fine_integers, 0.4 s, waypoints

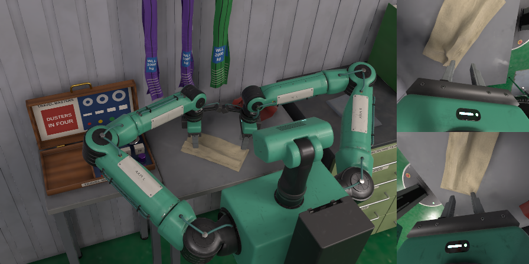R 468 -98 82, 2 7 -100, 93 -36 -1, 38. L 539 64 83, -3 -7 -100, -93 38 0, 38. Base. Camera -529 549 1282, 65 -30 -70, -39 -92 3
46812,-9803,8212,-25514,-17439,-843,3813,53917,6413,8300,17183,-25583,610,3759,0,0,0

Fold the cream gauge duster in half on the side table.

49336,-11232,8108,-20131,-22006,-1885,3813,48811,2551,8272,22035,-20558,1942,3759,-5,14,-1
